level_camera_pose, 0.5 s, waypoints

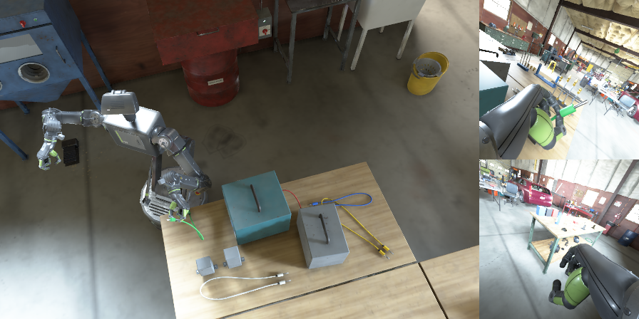R -1106 1702 984, 10 91 -40, -63 -25 -73, 16, tips 17 25 106, 17 68 107, 6 44 74, -10 40 66, -22 39 59. L -407 1684 650, -30 38 -87, -91 17 38, 0, tips 17 -35 106, 19 -53 108, 7 -45 62, -11 -43 55, -22 -42 51. Base. Camera 2040, -5 86 51, 100 6 0
R224925496510591460437475427016t500500500i500500500m500500500r500500500l500500500 L398921412470538413409517538000t500500500i500500500m500500500r500500500l500500500 B500500500

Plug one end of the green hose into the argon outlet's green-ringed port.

R224926496510591460437475427016t500500501i500501500m500500501 L419955411519567428406533506000t501490496i502509494
